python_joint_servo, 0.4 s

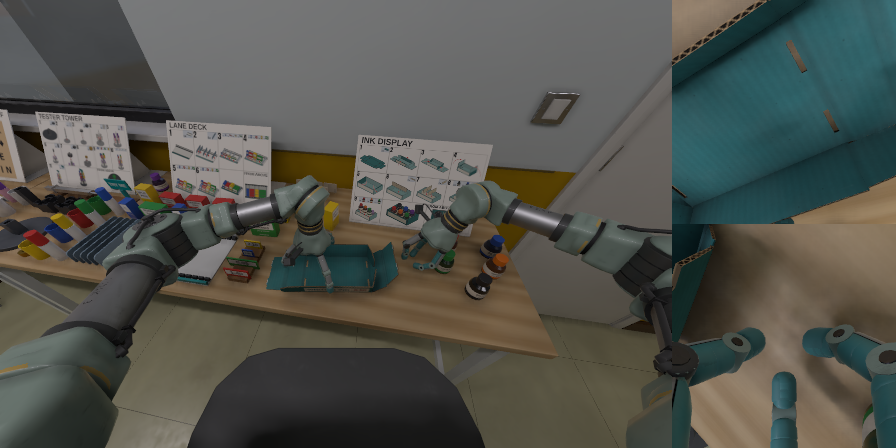R joints 76 52 -87 93 -101 78 -76, 514 -224 883, 0 42 -91, 0 -91 -42, 29, tips 0 -23 147, 20 11 146, -20 11 146. L joints 73 21 -79 97 -146 119 123, 488 60 886, 0 0 -100, 1 100 0, 142, tips 0 84 144, 80 -46 139, -81 -46 139. Torso joints 375. Base. Head 0 44. Camera 109 -1 1413, 72 0 -70, 0 -100 0
right.servo_j([1.329, 0.900, -1.519, 1.623, -1.770, 1.368, -1.325])
right.gripper.move(0.029)
right.move_thumb(0.000, -0.023, 0.147)
right.move_index(0.020, 0.011, 0.146)
right.move_middle(-0.020, 0.011, 0.146)
left.servo_j([1.273, 0.365, -1.380, 1.695, -2.542, 2.071, 2.152])
left.gripper.move(0.142)
left.move_thumb(0.000, 0.084, 0.144)
left.move_index(0.080, -0.046, 0.139)
left.move_middle(-0.081, -0.046, 0.139)
torso.move(0.375)
base.move(0.000, 0.000, 0.000)
head.move(0.003, 0.765)

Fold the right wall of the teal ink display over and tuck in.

right.servo_j([1.330, 0.899, -1.520, 1.623, -1.771, 1.368, -1.323])
right.gripper.move(0.030)
right.move_index(0.020, 0.012, 0.146)
left.servo_j([1.236, 0.387, -1.342, 1.704, -2.531, 2.031, 2.150])
left.gripper.move(0.081)
left.move_thumb(0.000, 0.048, 0.151)
left.move_index(0.033, -0.019, 0.148)
left.move_middle(-0.033, -0.019, 0.148)
